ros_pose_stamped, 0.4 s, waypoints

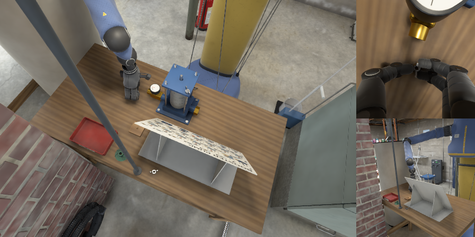R 704 -298 2, 0 0 -100, 97 24 0, 6, tips 0 -16 158, 15 13 160, -15 12 159. Base. Camera 1148 64 900, -40 -11 -91, -39 92 6
pose: {position: {x: 0.7035, y: -0.2978, z: 0.0023}, orientation: {x: 0.618, y: 0.787, z: 0.002, w: 0.001}}
gripper: {position: 0.0061}
thumb: {thumb_x: 0.0000, thumb_y: -0.0161, thumb_z: 0.1577}
index: {index_x: 0.0152, index_y: 0.0129, index_z: 0.1598}
middle: {middle_x: -0.0152, middle_y: 0.0121, middle_z: 0.1593}
base: {forward: 0.0000, left: 0.0000, turn_left: 0.000}

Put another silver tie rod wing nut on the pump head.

pose: {position: {x: 0.7089, y: -0.2847, z: 0.0623}, orientation: {x: 0.617, y: 0.787, z: -0.003, w: -0.003}}
gripper: {position: 0.0000}
thumb: {thumb_x: 0.0000, thumb_y: -0.0102, thumb_z: 0.1548}
index: {index_x: 0.0152, index_y: 0.0068, index_z: 0.1570}
middle: {middle_x: -0.0152, middle_y: 0.0085, middle_z: 0.1579}
base: {forward: 0.0000, left: -0.0005, turn_left: 0.000}
